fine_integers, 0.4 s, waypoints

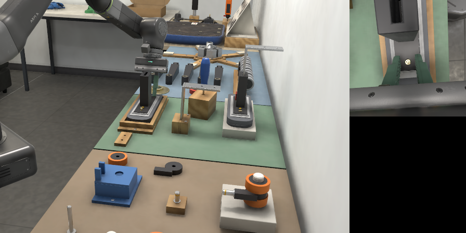R 642 -34 818, -28 -20 -94, -58 81 0, 24. Base. Camera -200 -957 1267, 67 63 -40, 70 -72 3
64174,-3427,81773,8602,-26657,1577,2441,0,0,0

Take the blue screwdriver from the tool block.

64522,-3785,83773,8730,-26613,1610,6551,-47,-16,-1
